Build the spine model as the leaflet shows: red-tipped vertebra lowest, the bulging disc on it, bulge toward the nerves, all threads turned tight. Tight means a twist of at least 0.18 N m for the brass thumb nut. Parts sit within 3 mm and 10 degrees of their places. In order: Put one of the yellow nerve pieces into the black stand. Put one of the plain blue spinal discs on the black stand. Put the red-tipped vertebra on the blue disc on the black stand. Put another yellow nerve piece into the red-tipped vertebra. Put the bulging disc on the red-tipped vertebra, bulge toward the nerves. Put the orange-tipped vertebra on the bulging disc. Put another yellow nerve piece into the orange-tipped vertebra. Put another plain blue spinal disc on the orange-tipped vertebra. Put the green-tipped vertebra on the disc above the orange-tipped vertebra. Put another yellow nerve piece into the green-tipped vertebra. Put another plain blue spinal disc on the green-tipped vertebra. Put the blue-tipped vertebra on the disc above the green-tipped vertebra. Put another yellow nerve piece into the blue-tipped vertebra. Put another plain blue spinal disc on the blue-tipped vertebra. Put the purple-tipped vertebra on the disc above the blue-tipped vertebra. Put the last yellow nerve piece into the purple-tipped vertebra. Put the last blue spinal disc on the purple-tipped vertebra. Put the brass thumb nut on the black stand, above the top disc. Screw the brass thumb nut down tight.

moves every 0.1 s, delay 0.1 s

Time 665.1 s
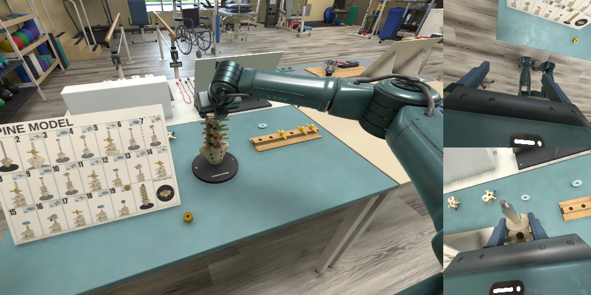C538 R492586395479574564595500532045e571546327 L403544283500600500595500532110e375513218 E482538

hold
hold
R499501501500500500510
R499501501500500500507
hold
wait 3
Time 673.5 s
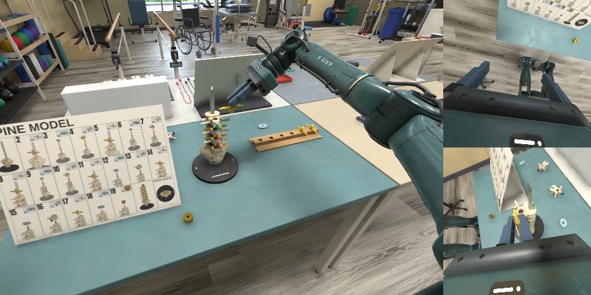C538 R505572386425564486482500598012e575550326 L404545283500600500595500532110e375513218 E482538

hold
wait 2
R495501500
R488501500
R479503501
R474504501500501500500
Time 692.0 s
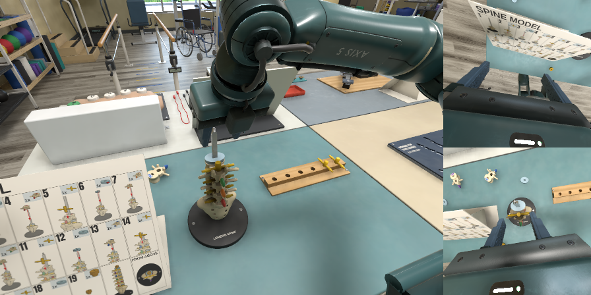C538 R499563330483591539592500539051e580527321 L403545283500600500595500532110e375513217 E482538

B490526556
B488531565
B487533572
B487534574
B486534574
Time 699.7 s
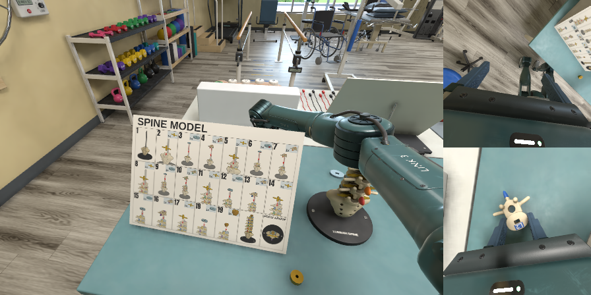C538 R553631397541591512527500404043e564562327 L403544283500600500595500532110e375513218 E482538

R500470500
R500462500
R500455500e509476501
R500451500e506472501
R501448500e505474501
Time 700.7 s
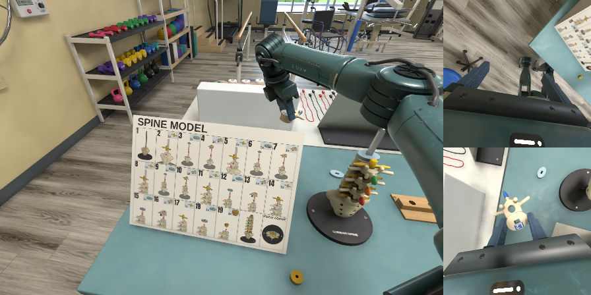C538 R553585397540591512527500404043e570541327 L403545283500600500595500532110e375513218 E482538

R500447500
R500450500
R499457500
R500465500
R501476499
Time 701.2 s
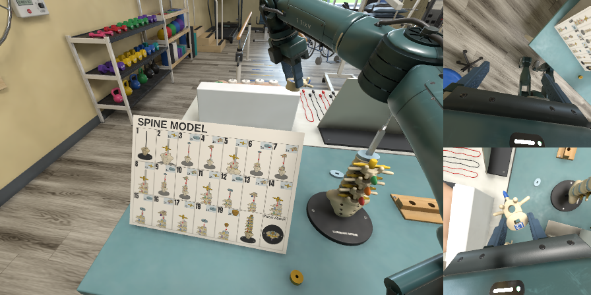C538 R553562397540591512527500404043e564529326 L404545283500600500595500532110e375513218 E482538

R500485500
R500493500
hold
hold
hold
hold
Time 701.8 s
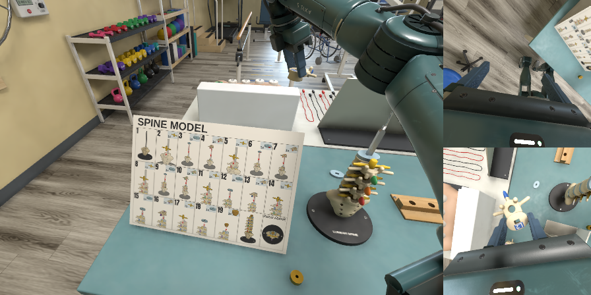C538 R553554397541591512527500404043e561525325 L403545283500600500595500532110e375513218 E482538

B500499499
B500496492
B500491479
B500484463
B500477448
B500472437
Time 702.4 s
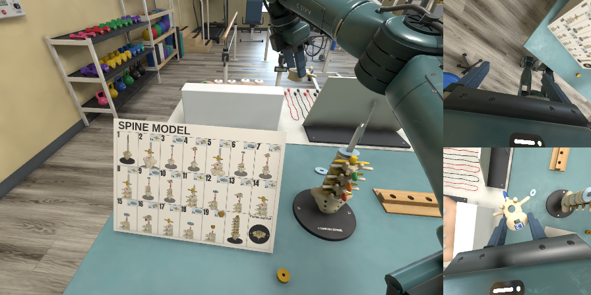C538 R553554397541590512527500404043e558525326 L404545283501600500595499532110e374513215 E482538

B499469430
B499467426
B499467425
B499469429
B499472436
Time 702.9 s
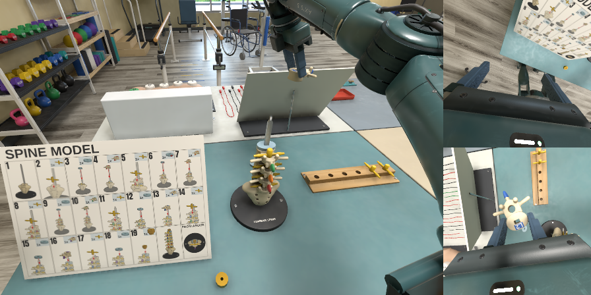C538 R553555397541591512527500404043e557525326 L403545283500600500595500532110e374513214 E482538

B500476447
B500482460
B500489474
hold
hold
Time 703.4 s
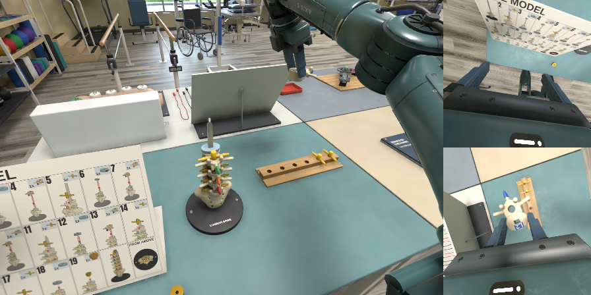C538 R553555397540591512527500404043e560525326 L403545283500600500595500532110e375513217 E482538

hold
hold
hold
R498504502
R495508504
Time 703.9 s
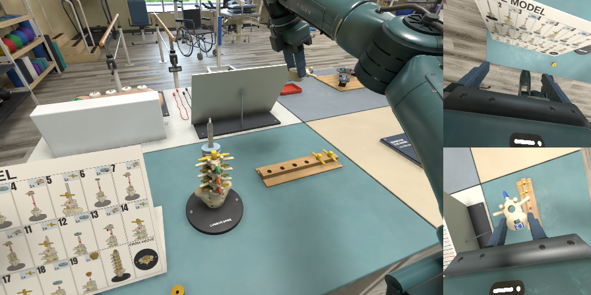C538 R553555397541591512527500404043e561525325 L403545283500600500595500532110e375513218 E482538

R492517507
R491524508
R489533505
R489539499
R492543489
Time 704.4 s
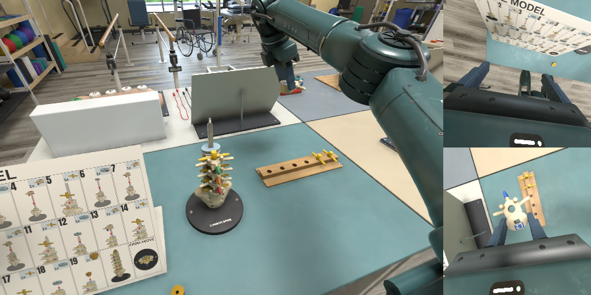C538 R548567400541590512527500404043e557530327 L404545283500600500595500532110e375513218 E482538

R495543480
R497543473
R498543469
R500541467500501500500
R502539465
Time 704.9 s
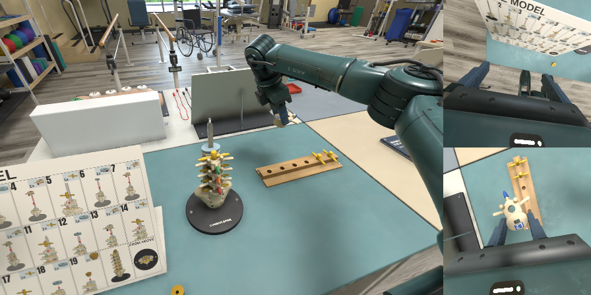C538 R546589388541590512527501404043e573541326 L403545283501600500595500532110e375513218 E482538

R504537462
R506535460
R507534459
R507533459
R507532459
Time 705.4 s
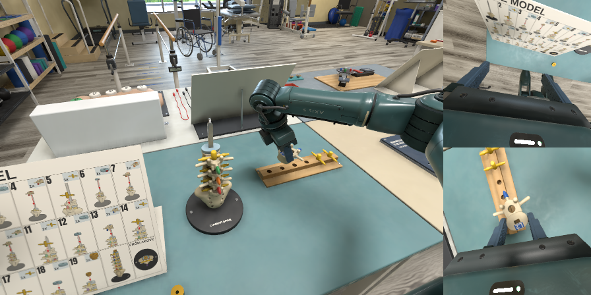C538 R548606369541590512527501404043e587549321 L403545283501600500595500532110e375513218 E482538

R507533460
R506533466e513510491
R505532472e510507493
R504529480e504509496
R503526488
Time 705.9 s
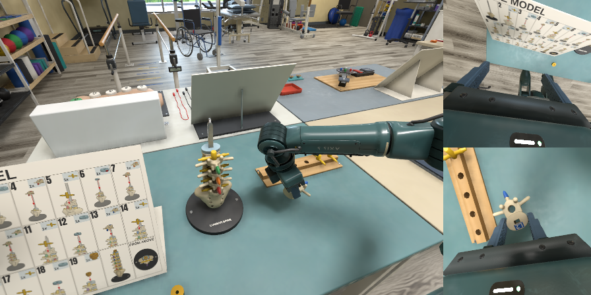C538 R552625349541590512526500404043e596555316 L403545283501600500595500532110e375513218 E482538

R501521494
R500514498
R499508500
R500504501
R500502501
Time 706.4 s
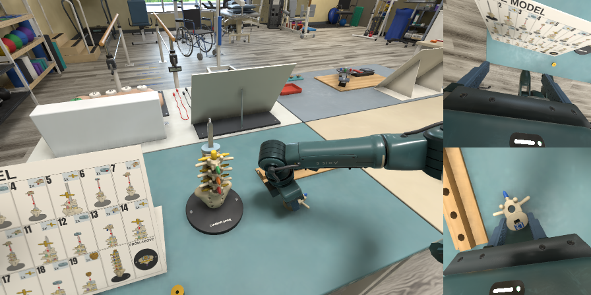C538 R552633347541590511526500404043e596559315 L403545283500600500595500532110e375513218 E482538

hold
hold
R500502500500500500510
hold
hold
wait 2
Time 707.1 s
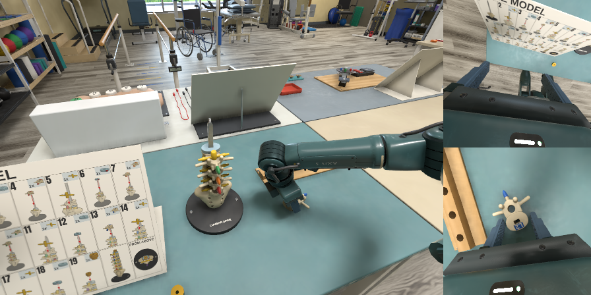C538 R552634347541590511526500404053e596559315 L403545283500600500595500532110e375513218 E482538

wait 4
R499500500
hold
hold
hold
R500498500
R500494500
R500488500
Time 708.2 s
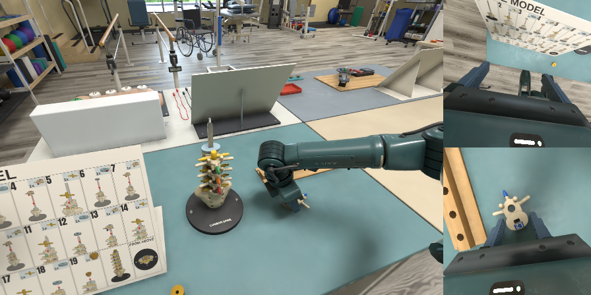C538 R552633347541590511526500404053e595559316 L403545283500600500595500532110e375513218 E482538

R500483500500499500500
R500480500500496500500
R500479501500492500500
R500483501500488500500
R500488501500485500500
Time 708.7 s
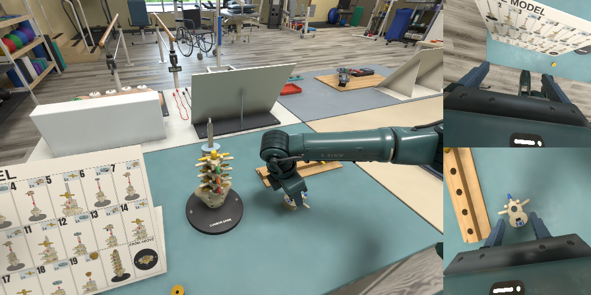C538 R552626347540591513530500405053e598556315 L403545283500600500595500532110e375513218 E482538

R500493502500482500500
R500497502500481500500
R499498501500480500500
R499498501500480500500
R499498501500480500500e510494492
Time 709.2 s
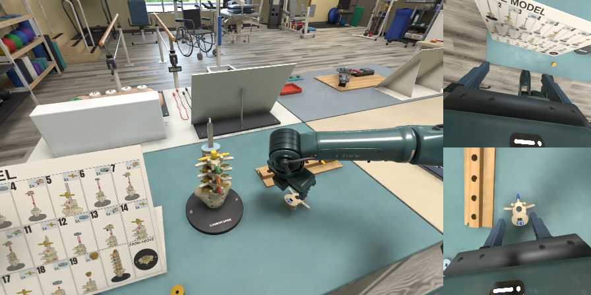C538 R552621348534591526560500420053e602554311 L403545283500600500595500532110e375513218 E482538

R500498502500480500500
R499498501500480500500
R499498501500480500500
R499498501500480500500
R499498501500480500500
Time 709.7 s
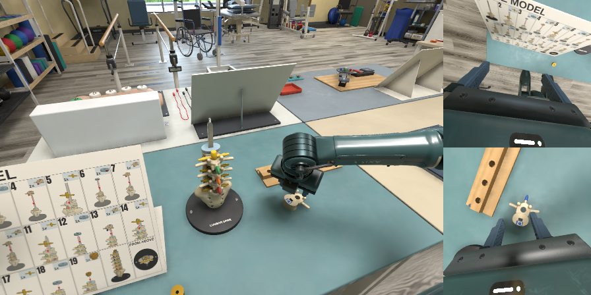C538 R551620348522591536585500447053e608552306 L403545283500600500595500532110e375513218 E482538

R499499501500480500500
R499499501500480500500
R499499500500480500500
R500500500500480500507
R500501500500480500500
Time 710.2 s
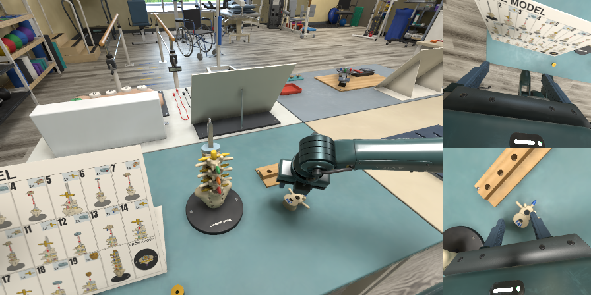C538 R551619349508591542598500481053e614551300 L403545283500600500595500532110e375513218 E482538

R500501500500480500500
R499501500500480500500
R500501500500480500500
R500502501500480500500
R499502500500480500500
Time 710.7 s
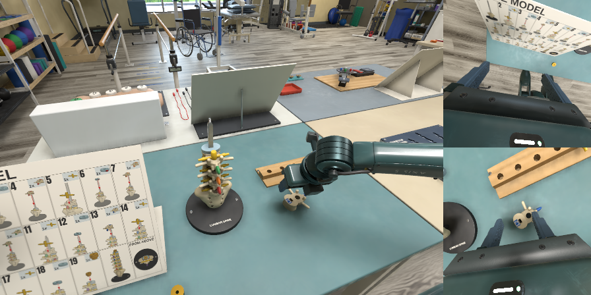C538 R550619349493591542599500517060e619550293 L403545283500600500595500532110e375513218 E482538

R499502500500480500500
R499502499500480500500
R499502499500480500500
R499502499500480499500
R499502499500480499500
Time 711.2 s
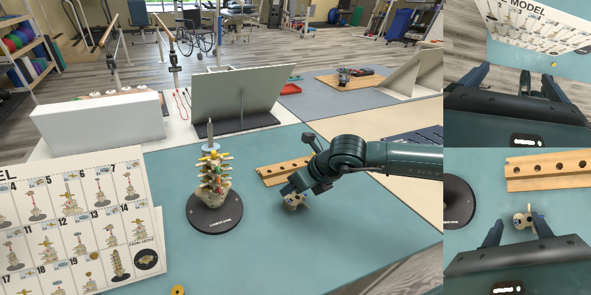C538 R550620349478590537586500551060e622550288 L403545283500600500595500532110e375513218 E482538

R499502499500480500500
R500502499500480500500
R499502499499479500500
R499502499499479500500
R499503499500480500500
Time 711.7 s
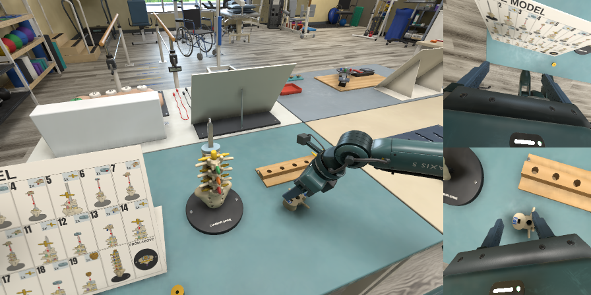C538 R549621348467591526562500578060e622550287 L403545283500600500595500532110e375513218 E482538

R500503498500480500500
R499502498500480500500e498498506
R499502499500479500500
R500502499500479500500
R500502498500480500500
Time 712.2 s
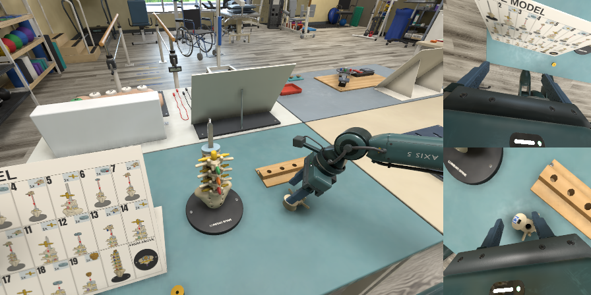C538 R549623348459591513531500595060e621550290 L404545283500600500595500532110e375513218 E482538

R500501498500481500500
R500502499500484500500
R500502499500487500500
R500501499500491500500
R500500499500494500500
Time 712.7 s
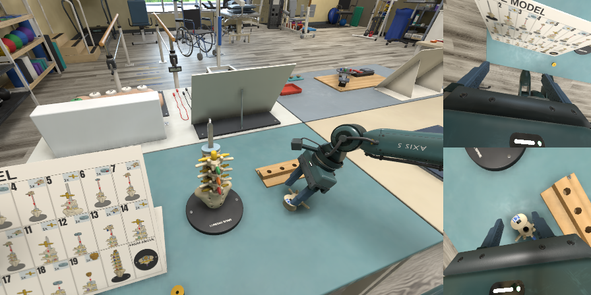C538 R549624347457590500500500600060e619550293 L403545283500600500595500532110e375513218 E482538

hold
hold
hold
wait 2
R500504500
R500509500
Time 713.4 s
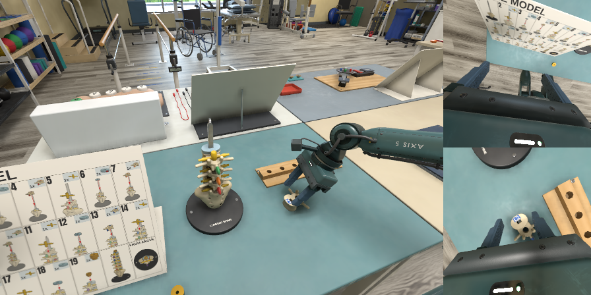C538 R549624347457590497495500600060e618550294 L403545283500600500595500532110e375513218 E482538

R501515501
R501519501500500499491
R501517500
R500511500
R500505500e499499502
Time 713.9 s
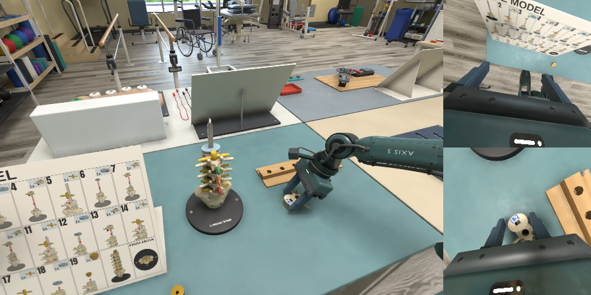C538 R549632347458591497495501600051e617552296 L403545283500600500595500532110e375513218 E482538

R500502500e500496501
hold
R500500500500500500479
hold
hold
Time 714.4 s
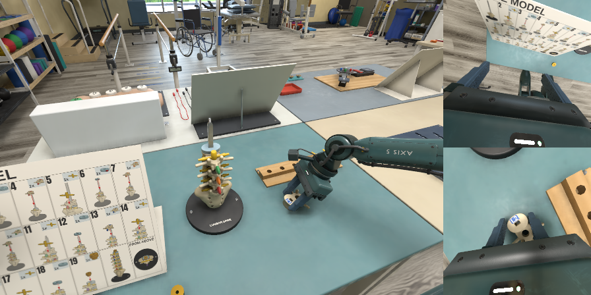C538 R549632347458591497495500600047e617551296 L404545283500600500595500532110e375513218 E482538

hold
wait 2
R500496500500500500490
R500491500
R498483500500501500500
R496476500500503500500
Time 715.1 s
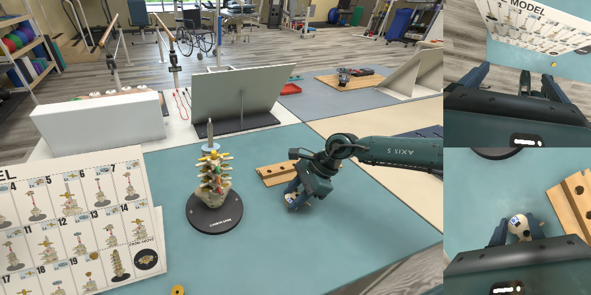C538 R549631347458591497495500600040e617551296 L403545283500600500595500532110e375513218 E482538

R490470500500507500500
R484468500500511500500
R478468500500516500500
R476467500500519501500
R477464501501520501500
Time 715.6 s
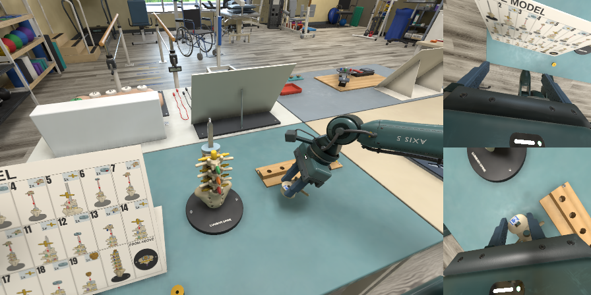C538 R544618347458591503507500600040e618548294 L403545283500600500595500532110e375513218 E482538

R480462501500520500500
R483461501500520500500
R485461501500520500500
R485460500500520501500
R485460500500521501500e492485510
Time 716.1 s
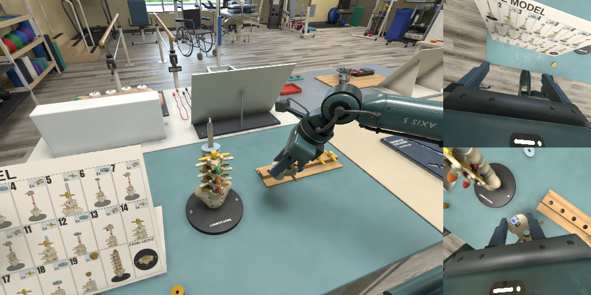C538 R534599347462591518541500591040e617545296 L404545283500600500595500532110e375513218 E482538

R486460500500521500500
R486460500500520500500
R485460500500520500500
R485460500500520500500
R486460500500520500500
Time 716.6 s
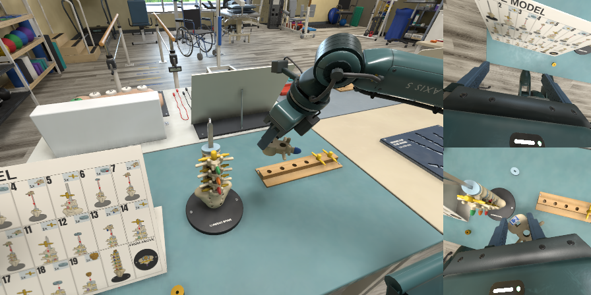C538 R526576347471591531574500568040e611537303 L403545283500600500595500532110e375513218 E482538

R486461500500520500500
R485463500500520500500e474473514
R483466499500521500500
R477475497500521501500
R471486496500520501500
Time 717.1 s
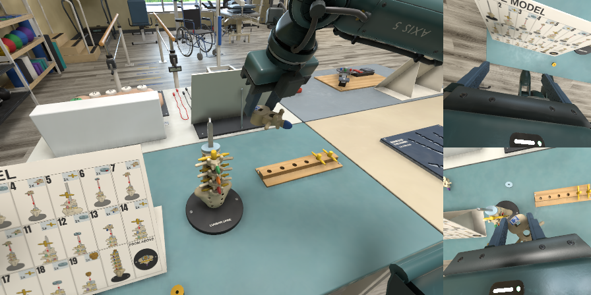C538 R519558347483591539592500540040e598524311 L403545283500600500595500532110e375513218 E482538

R466497494500520500500
R462503493500520500500
R462505493501519500500
R466506493500517500500
R475504495500512501500e468490504
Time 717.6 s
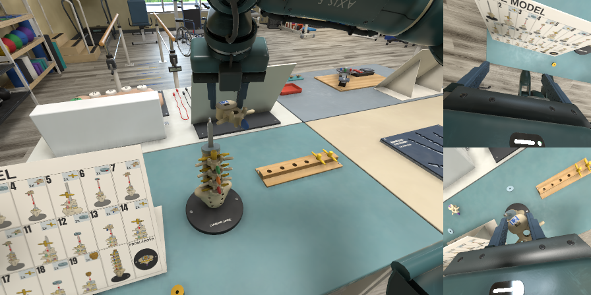C538 R500553344500591542600500501040e575514319 L404544283500600500595500532110e375512218 E482538

R484502497500507501500
R493500498
R498501499500501500500
hold
hold
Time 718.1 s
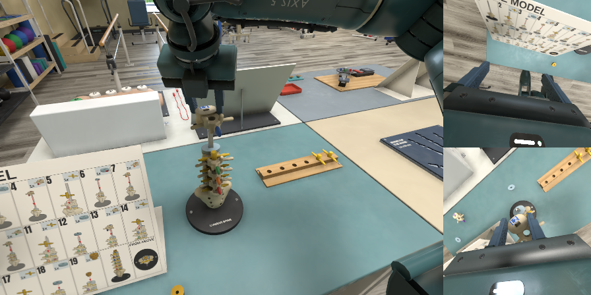C538 R493555342505591542599500489040e565512320 L403545283500600500595500532110e375513218 E482538

hold
R501501507500503500500
R502502514500506500500
R503503518500508500500
R503504518500507500500
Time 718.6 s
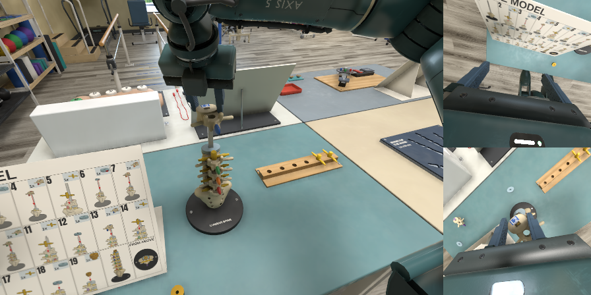C538 R493556345506591542599500485040e564512320 L403545283500600500595500532110e375513218 E482538

R503506511500505500500
R501508505
R500507501
R500505500
hold
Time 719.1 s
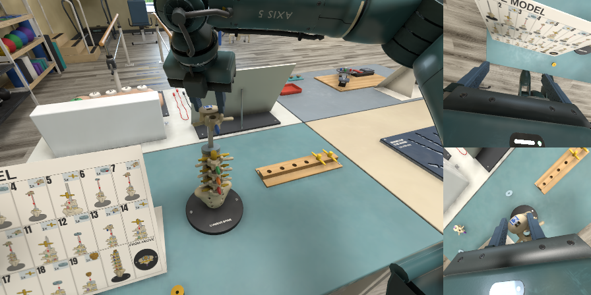C538 R494559350510591541597500477040e563514321 L403545283500600500595500532110e375513218 E482538

hold
hold
R500504500
R500510500
R500522500
R500532500
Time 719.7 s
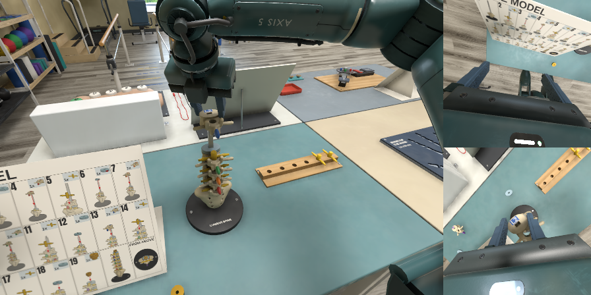C538 R494562350509591541597500477040e564515322 L403545283500600500595500532110e375513218 E482538

R500536501
R500532501
R500521500
R500511500
hold
